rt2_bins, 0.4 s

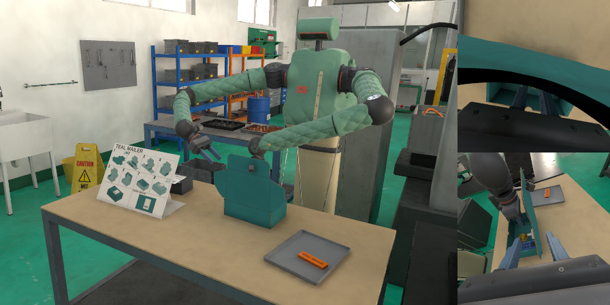R 765 -230 267, 1 83 -56, 100 -4 -4, 50. L 707 -46 132, 1 0 -100, -5 -100 0, 23. Base. Camera 2021 574 745, -83 -48 -29, -51 86 2

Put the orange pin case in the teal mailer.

0 128 129 128 128 128 128 139 117 213 136 128 128 128 201 128 128 128
